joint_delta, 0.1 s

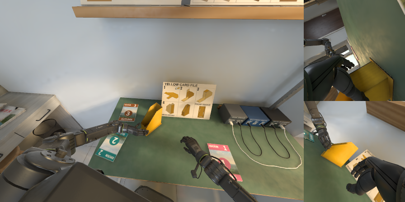R joints 12 44 -55 114 3 -22 35, 427 -52 128, 35 33 -88, 63 61 48, 25, tips 12 21 104, 18 58 105, 3 58 105, -10 58 102, -23 59 92. L joints 14 51 -49 71 -24 52 -23, 466 237 71, 83 -46 -31, 49 87 1, 81, tips 13 10 103, 17 -86 105, 3 -90 105, -11 -90 102, -23 -88 86. Torso joints 841. Base. Head 22 44. Camera 129 31 734, 66 27 -70, 37 -93 0

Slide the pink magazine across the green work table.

R500500500500500500500499t500500500i500499501l500500500 L391558556603560436453500t500500500i500497499m500500500r500500500l500500500 B500500500
